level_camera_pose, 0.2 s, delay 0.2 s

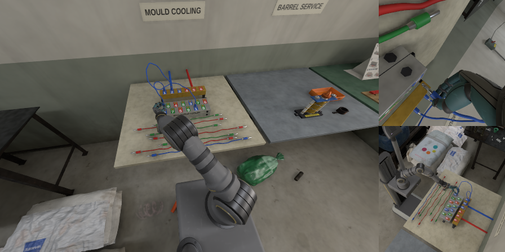R -175 559 624, 33 9 94, -94 -3 33, 8, tips 13 26 104, 18 47 105, 4 47 104. Base. Head -9 52. Camera 675, 0 78 62, 100 0 0
R456640406533509594406497533008t500500500i500500500m500500500 B500500500 E500500

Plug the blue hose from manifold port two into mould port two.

R456643406533509594406497533000t504525489i500486494m500490494
